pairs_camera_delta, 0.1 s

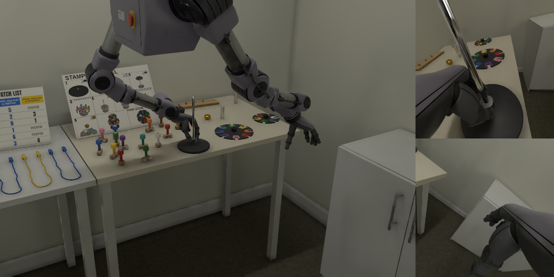R 364 21 1729, -1 91 41, 87 -19 45, 96, tips 15 -12 123, 26 105 124, 5 106 125, -16 106 122, -40 102 103. L -64 -2 1886, 29 93 21, -53 34 -78, 21, tips 15 -28 124, 22 -65 125, 5 -64 124, -12 -43 56, -28 -40 51. Base. Camera 1608, 1 -91 -41

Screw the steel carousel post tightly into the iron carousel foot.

R: position x=+0 y=+0 z=+0 | L: position x=+1 y=+0 z=+0 rotation rx=-0.1 ry=+12.8 rz=+5.7 grip=-15 thumb thumb_x=+0 thumb_y=-9 thumb_z=-2 index index_x=+0 index_y=+4 index_z=-1 middle middle_x=+0 middle_y=+4 middle_z=-1 ring ring_x=+0 ring_y=-1 ring_z=+0 little little_x=+0 little_y=+0 little_z=+0
